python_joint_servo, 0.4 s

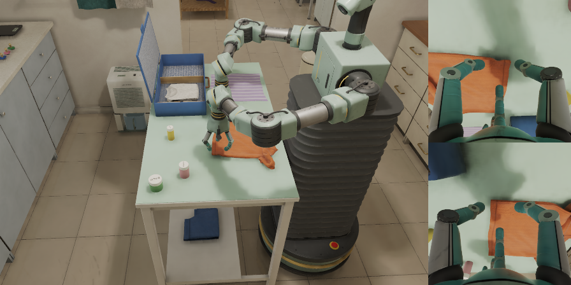R joints 89 30 -100 100 115 -95 -49, 502 -124 903, 2 0 -100, -85 52 -2, 60, tips 0 -38 147, 33 19 147, -33 19 147. L joints 86 24 -96 91 116 -99 -54, 527 97 903, 1 0 -100, 88 47 1, 60, tips 0 38 147, 33 -19 146, -33 -19 147. Torso joints 377. Base. Camera 589 1163 1855, -3 -75 -66, -100 5 -1
right.servo_j([1.560, 0.516, -1.748, 1.742, 2.007, -1.660, -0.858])
right.gripper.move(0.060)
right.move_thumb(0.000, -0.038, 0.147)
right.move_index(0.033, 0.019, 0.147)
right.move_middle(-0.033, 0.019, 0.147)
left.servo_j([1.510, 0.425, -1.670, 1.595, 2.025, -1.732, -0.947])
left.gripper.move(0.060)
left.move_thumb(0.000, 0.038, 0.147)
left.move_index(0.033, -0.019, 0.146)
left.move_middle(-0.033, -0.019, 0.147)
torso.move(0.377)
base.move(0.000, 0.000, 0.000)

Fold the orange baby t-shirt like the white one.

right.servo_j([1.489, 0.497, -1.756, 1.697, 1.951, -1.621, -0.859])
left.servo_j([1.438, 0.399, -1.670, 1.546, 1.962, -1.703, -1.010])
left.move_thumb(0.000, 0.039, 0.147)
left.move_middle(-0.033, -0.020, 0.147)
